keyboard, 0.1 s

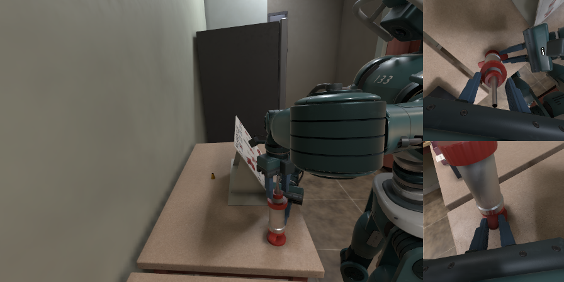R 178 510 538, -44 52 -74, -86 0 51, 19. L 156 368 503, 0 100 1, 91 -1 42, 46. Base. Camera 555, -4 36 93, 100 10 0

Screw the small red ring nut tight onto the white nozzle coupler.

R> x19 L> f1
